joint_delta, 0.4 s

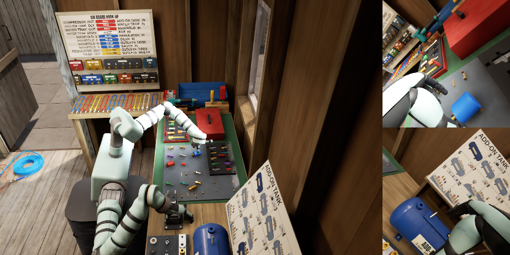R joints 3 95 58 117 138 -121 74, 387 -399 360, 0 0 -100, 100 0 0, 81, tips 13 -10 103, 18 89 104, 3 90 105. L joints 95 69 -95 99 -144 128 -66, 502 353 68, 0 0 -100, 33 -94 0, 39, tips 13 -4 105, 13 -74 106, 5 -36 62. Torso joints 163. Base. Camera 420 -1111 1359, 3 80 -60, 100 -6 -2

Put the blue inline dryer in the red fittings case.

R500500499500500501500500t500500500i500500500 L485487501477498481499495t500496500i500503500m500500500 B500500500
